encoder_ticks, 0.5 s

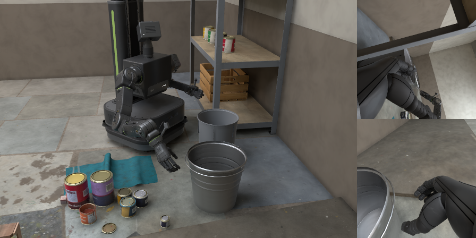R joints 37 42 4 69 46 -70 47, 629 -482 264, 37 56 -74, 67 -72 -21, 55, tips 12 6 104, 18 73 105, 3 73 105, -10 73 102, -23 75 92. L joints -58 20 31 134 147 -55 8, 243 229 323, 12 -89 44, -98 -3 21, 81, tips 13 10 103, 18 -89 104, 3 -89 105, -11 -90 102, -24 -88 86. Torso joints 24. Camera 1400 -1494 1047, -55 73 -41, 80 60 0
2468,2522,2093,2832,2574,1252,2585,55,12,6,104,18,73,105,3,73,105,-10,73,102,-23,75,92,1383,2276,2398,3572,3725,1422,2142,81,13,10,103,18,-89,104,3,-89,105,-11,-90,102,-24,-88,86,24

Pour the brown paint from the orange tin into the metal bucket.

2411,2603,2141,2749,2625,1278,2437,64,13,0,104,18,78,105,3,78,105,-10,79,102,-23,80,90,1384,2276,2398,3572,3725,1422,2142,81,13,10,103,18,-89,104,3,-89,105,-11,-90,102,-24,-88,86,24
